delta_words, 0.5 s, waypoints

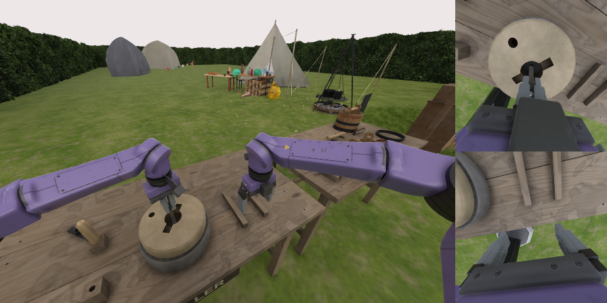R 94 419 342, 0 100 1, 89 0 47, 94. L -197 433 335, 0 100 0, 74 0 67, 11. Base. Camera 613, 0 53 85, 100 0 0

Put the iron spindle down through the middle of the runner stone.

R right 0 L down 32 close 11 B500500500
